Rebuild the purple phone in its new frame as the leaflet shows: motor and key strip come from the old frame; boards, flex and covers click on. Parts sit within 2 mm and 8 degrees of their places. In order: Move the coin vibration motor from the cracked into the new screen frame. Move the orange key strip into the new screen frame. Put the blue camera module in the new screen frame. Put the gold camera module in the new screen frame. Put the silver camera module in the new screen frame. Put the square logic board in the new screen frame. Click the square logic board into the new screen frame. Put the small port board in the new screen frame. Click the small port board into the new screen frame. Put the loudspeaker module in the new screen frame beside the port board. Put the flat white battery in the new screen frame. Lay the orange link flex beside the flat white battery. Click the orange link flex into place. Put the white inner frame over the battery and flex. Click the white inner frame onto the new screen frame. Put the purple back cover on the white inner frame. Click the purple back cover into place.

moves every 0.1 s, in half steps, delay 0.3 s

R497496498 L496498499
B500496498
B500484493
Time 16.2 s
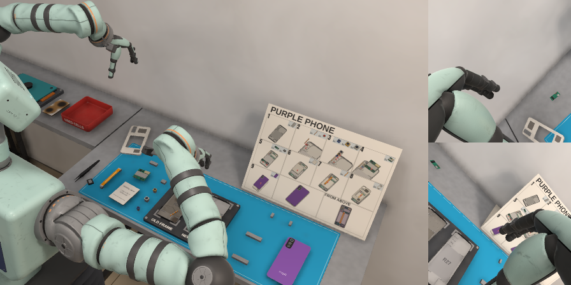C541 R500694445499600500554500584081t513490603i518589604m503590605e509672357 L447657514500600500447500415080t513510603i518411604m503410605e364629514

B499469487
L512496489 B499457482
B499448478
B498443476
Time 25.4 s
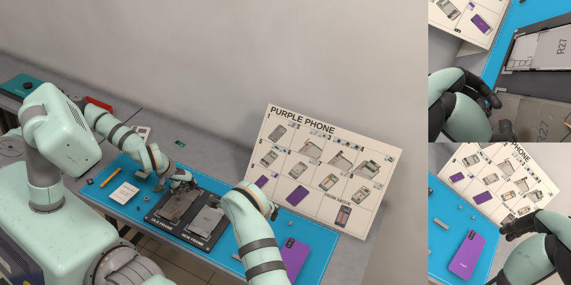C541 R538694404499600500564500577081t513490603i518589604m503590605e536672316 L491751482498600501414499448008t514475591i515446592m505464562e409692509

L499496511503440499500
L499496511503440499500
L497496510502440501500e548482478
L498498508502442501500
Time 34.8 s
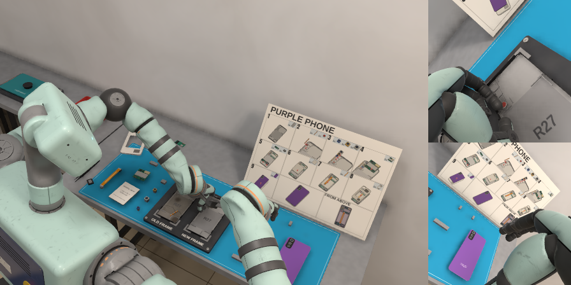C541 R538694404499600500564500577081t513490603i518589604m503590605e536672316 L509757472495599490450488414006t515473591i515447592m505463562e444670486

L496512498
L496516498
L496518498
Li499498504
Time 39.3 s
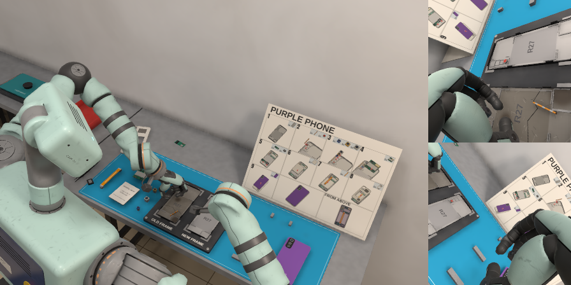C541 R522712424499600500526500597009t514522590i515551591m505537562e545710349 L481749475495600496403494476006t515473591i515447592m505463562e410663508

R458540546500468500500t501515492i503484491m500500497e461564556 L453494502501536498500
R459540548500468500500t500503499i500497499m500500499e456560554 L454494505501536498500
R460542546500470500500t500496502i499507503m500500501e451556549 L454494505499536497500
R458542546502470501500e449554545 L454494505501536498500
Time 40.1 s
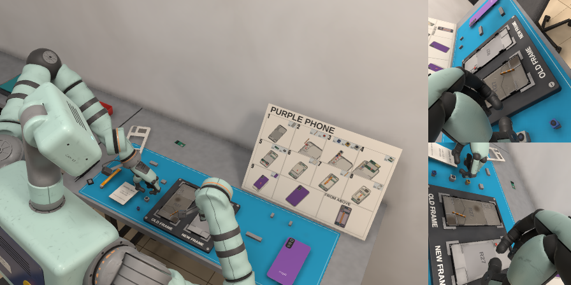C541 R503731445499600500477500597005t515527590i515552591m505537562e528737373 L461748478498600499405498530006t515473591i515447592m505463562e393652508

R460538545502470501500e452524536 L457494504501536498500e505472487
R461538543501472498500e457518534 L457496504501534498500e479496500
R461538543501472498500e460512533 L454498505502530501500e468506505
R461538543502470501500e460510533 L456496506502522501500e461508504
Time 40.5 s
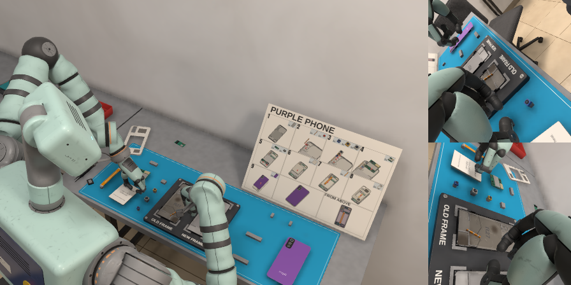C541 R494741456500600500455500589006t515527590i515553591m505537562e517743381 L451747479500600499417501556006t515473591i515447592m505463562e394643504

R464538538502474501500e470506527 L466496505502514501500e466508505
R474536527501484498500e488500514 L484496501
R486526513e501498503
R496510503502498501500e503498499
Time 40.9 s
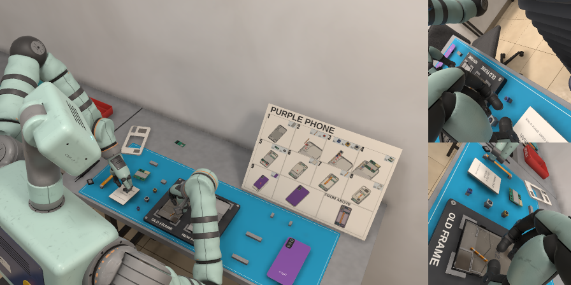C541 R486750465500600500437500577006t515527590i515553591m505537562e509745388 L442747481500600500427500569006t515473591i515447592m505463562e385644505

R501500498
hold
L499498497
hold
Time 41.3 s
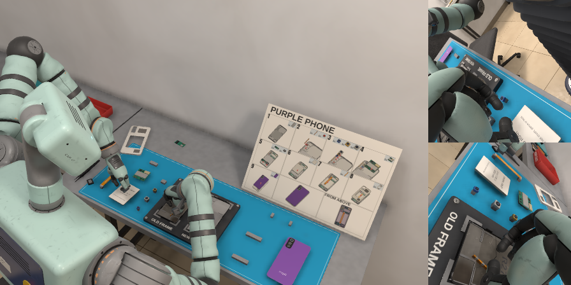C541 R484754467500600500434500575006t515527590i515553591m505537562e509745388 L442747481500600500428500569006t515473591i515447592m505463562e385644505

hold
R500494496 L503496495
hold
hold
hold
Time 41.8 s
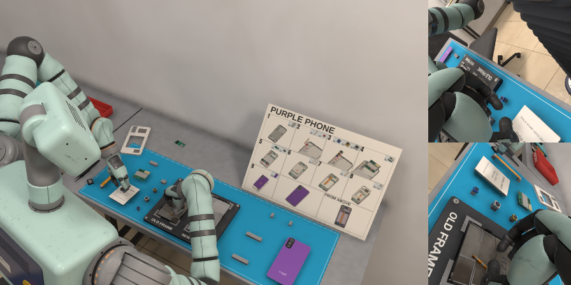C541 R484754467500600500434500575006t515527590i515553591m505537562e509745388 L442747481500600500428500569006t515473591i515447592m505463562e385644505

R502508496 L499498497
R503520495498500499500
R500522496
R499516497
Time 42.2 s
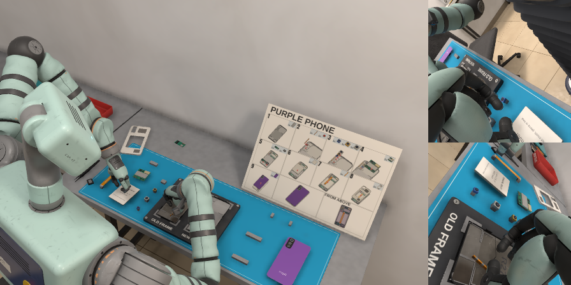C541 R484754467500600500434500575006t515527590i515553591m505537562e509745388 L442747480500600500428500569006t515473591i515447592m505463562e385644505

R501508498
hold
hold
hold
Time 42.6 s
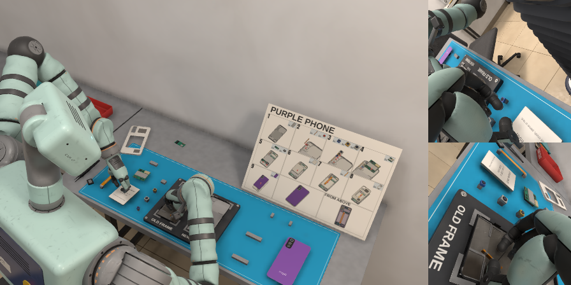C541 R485758467500600499434501575006t515527590i515553591m505537562e508746386 L442747480500600500428500569006t515473591i515447592m505463562e385644505

Rt500505500i500496500
hold
Ri500496500
Rt500503500i501496500
Ri501496500
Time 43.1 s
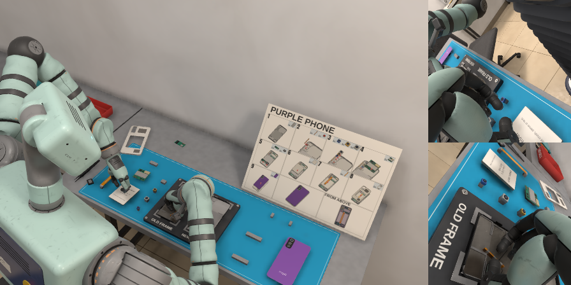C541 R485759467500600499434501575001t515530590i515550591m505537562e508746386 L442747480500600500428500569006t515473591i515447592m505463562e385644505

Rt500502500i501496500
Rt500503500i500496500
Rt500503500i500496500
Rt500501500i500499500
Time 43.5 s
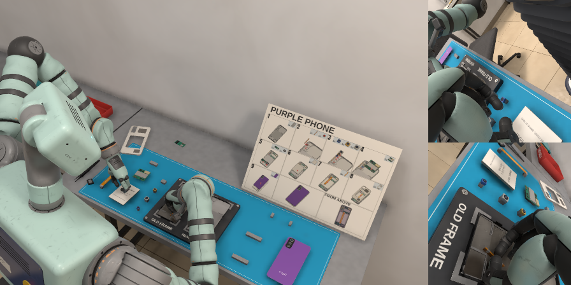C541 R485759467500600499434501575000t515532590i516546591m505537562e508746386 L442747480500600500428500569006t515473591i515447592m505463562e385644505

R499498497t500501499i500499499
Rt500503498i500497498m500500497
hold
Ri501496498
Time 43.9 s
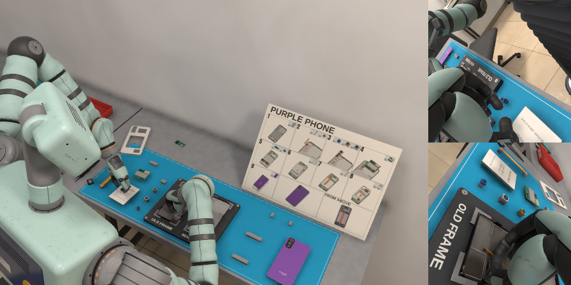C541 R485759467500600499434501575000t515533591i516544592m505537562e508746386 L442747480500600500428500569006t515473591i515447592m505463562e385644505

R501490498m500500497
R501478498
R510470503502498501500t501504498m500500497
R527468512502494501500
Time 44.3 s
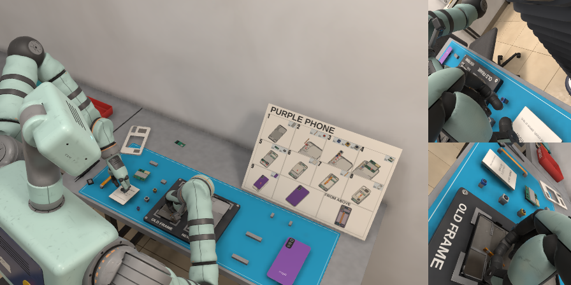C541 R485758467500600499434501575000t515533590i516543591m506537559e508746386 L442747480500600500428500569006t515473591i515447592m505463562e385644505

R548474521502488501500m500500497e523476526
R564482529504486500500
R573490534506484501500
R575496533506482501500
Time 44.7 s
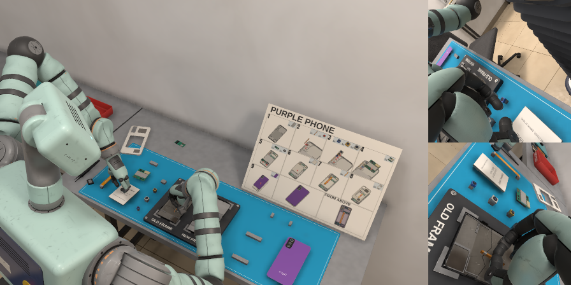C541 R491753470500600500431500572000t515533590i516543591m506537556e513742390 L442747480500600500428500569006t515473591i515447592m505463562e385644505

R566502528506484501500
R553508524504488500500
R537514515503492499500
R518518505503496499500
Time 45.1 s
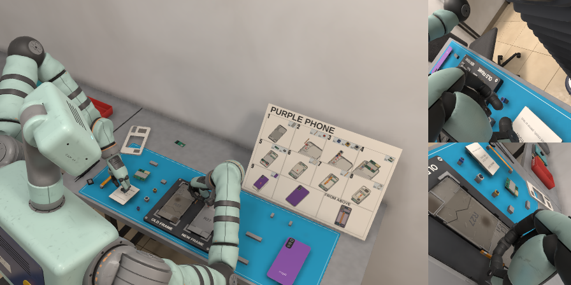C541 R506752477498600504422496562000t515533590i516543591m506537554e518735396 L442747480500600500428500569006t515473591i515447592m505463562e385644505

R504514500e488506505
hold
hold
hold
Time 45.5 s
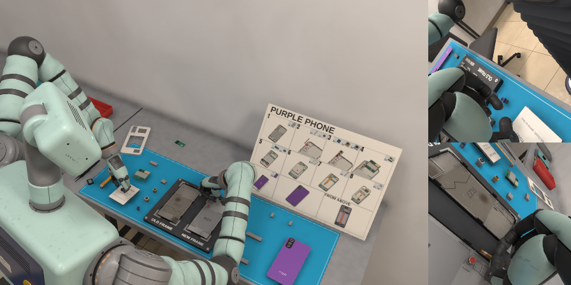C541 R511756480497600506419495559000t515533590i516543591m506537554e517734398 L442747480500600500428500569006t515473591i515447592m505463562e385644505

R498498499487500502500
R498500499475500505500
R499500502470500505500
R499500502473498504500
